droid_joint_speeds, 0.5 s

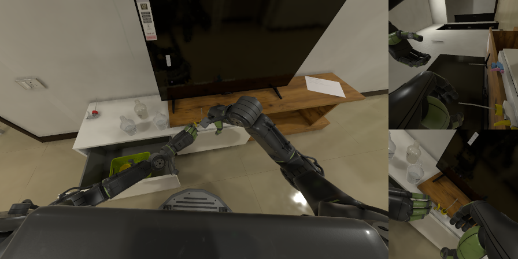R joints 37 24 -42 128 28 -102 37, 418 -70 692, 0 0 -100, 94 35 0, 46, tips 15 16 124, 21 77 125, 4 77 126, -13 78 122, -28 80 109. L joints 11 34 -54 100 73 15 -90, 466 36 572, 90 -19 -40, -8 83 -55, 26, tips 15 -26 124, 21 -67 125, 4 -67 125, -12 -68 122, -27 -70 109. Torso joints 182. Base. Camera 92 3 1140, 57 2 -82, 4 -100 0

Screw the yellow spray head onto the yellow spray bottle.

[0.00, 0.00, 0.00, 0.00, 0.00, 0.00, 0.00, 0.52, 0.000, 0.000, 0.000, 0.000, 0.000, 0.000, 0.000, 0.000, 0.000, 0.000, 0.000, 0.000, 0.000, 0.000, 0.000, 0.33, -0.26, -0.29, -0.49, -0.41, -0.09, -0.42, 0.73, 0.000, 0.000, 0.000, 0.000, 0.000, 0.000, 0.000, 0.000, 0.000, 0.000, 0.000, 0.000, 0.000, 0.000, 0.000, -0.001, 0.000, 0.000, 0.000]
